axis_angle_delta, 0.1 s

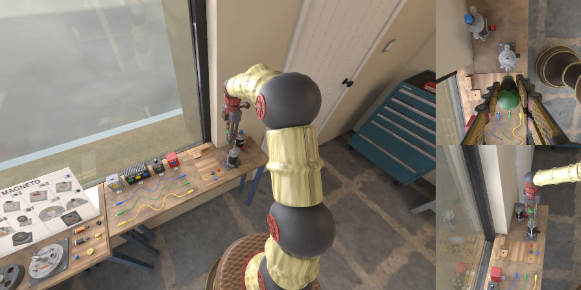R 646 -44 293, -1 0 -100, -97 -25 1, 31. Camera 54 172 952, 63 -16 -76, -24 -97 0

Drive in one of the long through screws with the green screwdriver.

position: -0.1 0.0 -0.4; rotation: -0.01 0.00 -1.00 6.0; gripper: 1.8
